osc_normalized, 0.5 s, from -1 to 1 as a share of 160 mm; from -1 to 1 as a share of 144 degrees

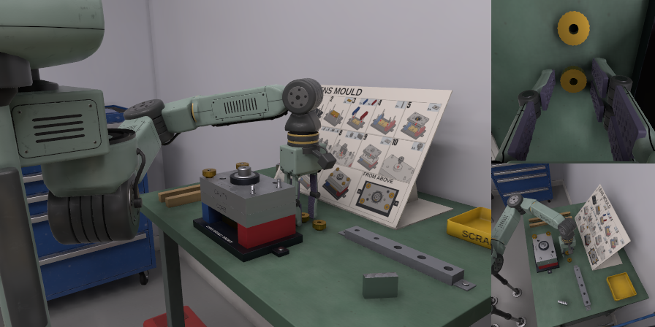R 642 -3 871, -1 0 -100, -100 6 1, 40. Base. Camera 76 -605 1188, 56 79 -24, 81 -58 -4

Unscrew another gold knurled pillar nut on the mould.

[-0.014, 0.021, 0.453, 0.000, 0.000, -0.186, 0.33, 0.000, 0.000, 0.000]
